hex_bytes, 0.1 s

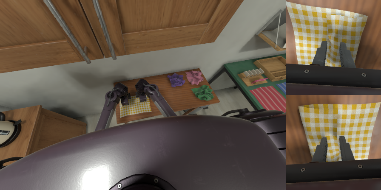R -7 714 320, 0 100 0, 20 0 -98, 24. L -133 716 295, 0 100 0, -20 0 98, 25. Base. Head -12 63. Camera 1528, 0 89 45, 100 0 0

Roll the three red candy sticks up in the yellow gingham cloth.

80B8BF802800800800C8080B74D7FC800800800C62800800800800800
